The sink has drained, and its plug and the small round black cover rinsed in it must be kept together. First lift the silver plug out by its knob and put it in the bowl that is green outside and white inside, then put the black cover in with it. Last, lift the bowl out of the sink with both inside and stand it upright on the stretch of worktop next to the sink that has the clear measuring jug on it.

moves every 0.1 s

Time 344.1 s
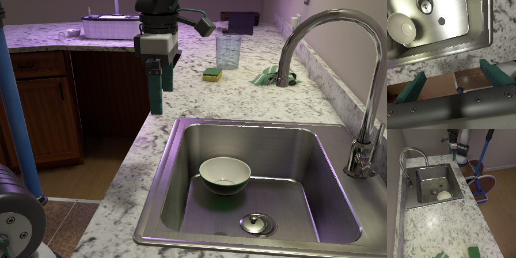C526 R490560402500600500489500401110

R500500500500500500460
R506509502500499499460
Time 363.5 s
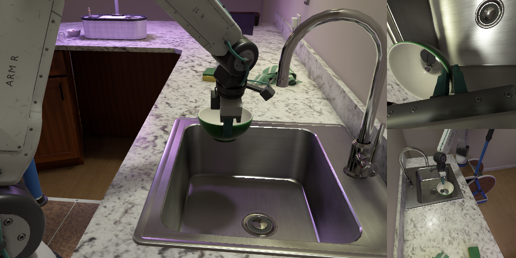C526 R527596446501596529496529404010

R503473546
R503481551
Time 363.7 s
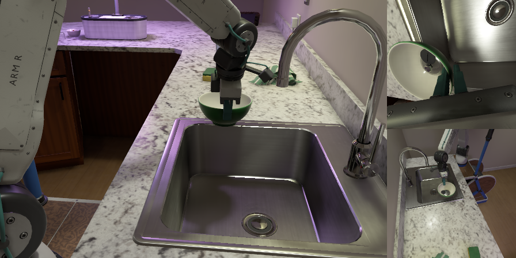C526 R528590456501596529496529404010

R503489554
R503494555
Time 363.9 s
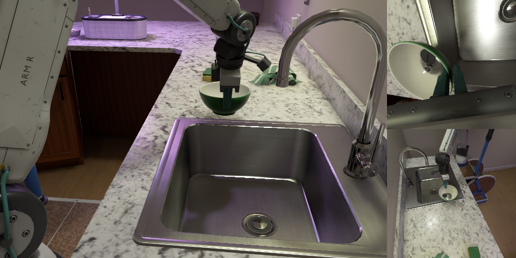C526 R528587468501596529496529404010

R504499554
R504500554
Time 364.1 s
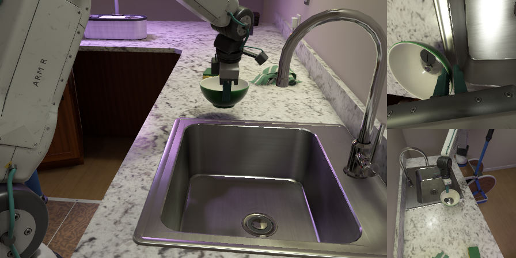C526 R529587477501596529496529404010

R504503553502501500500
R503505549
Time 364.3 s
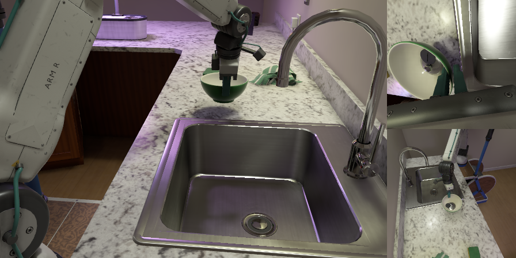C526 R530588492501596529496529404010

R503507539
R502508528
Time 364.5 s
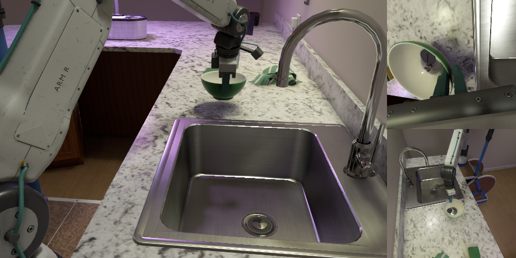C526 R530589499501596529495529405010

R501505514
hold
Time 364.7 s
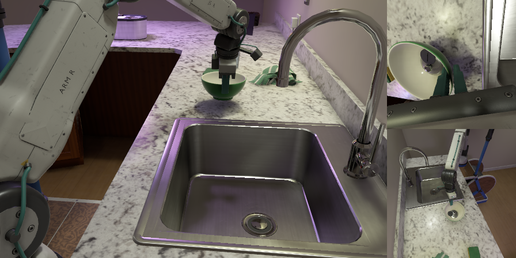C526 R530592505501596529495529405010

hold
hold
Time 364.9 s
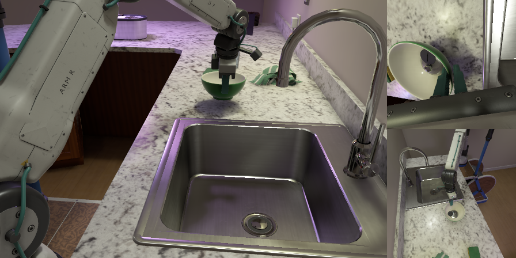C526 R530592505501595530495530405010

R501504500
R500511500
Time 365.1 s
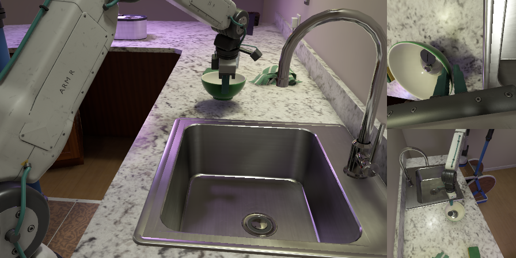C526 R530592505501595530495530405010

R500513500
R500509500
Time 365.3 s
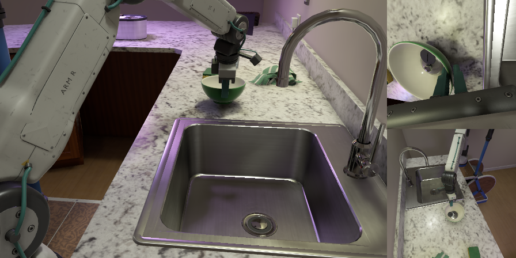C526 R530596505501595530495530405010

R500508500
R499506500
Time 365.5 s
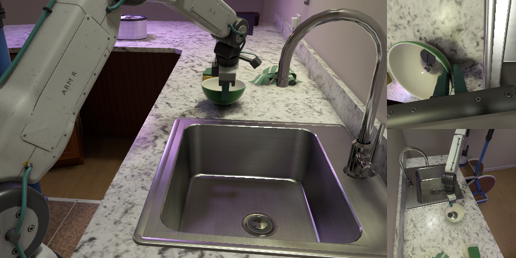C526 R530598505501595530495530405010

hold
hold
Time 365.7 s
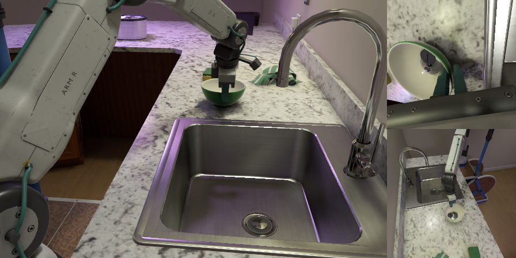C526 R530598505501595530495530405010

R500500500
hold
R500501500500500500540
R500501500500500499540
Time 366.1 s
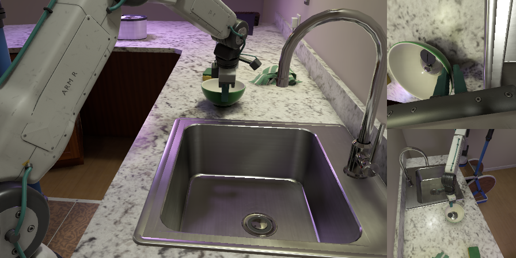C526 R530598505501595530495530405010

R500501500500500499540
R500501500500500500540
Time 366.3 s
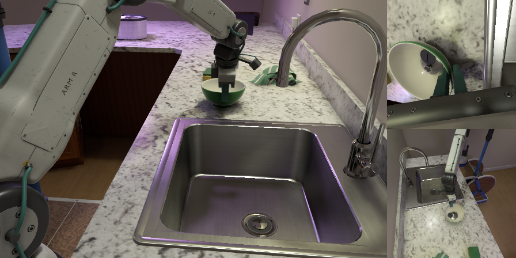C526 R530598505501595530495530405010

R500501500500500500540
R500501500500500500540
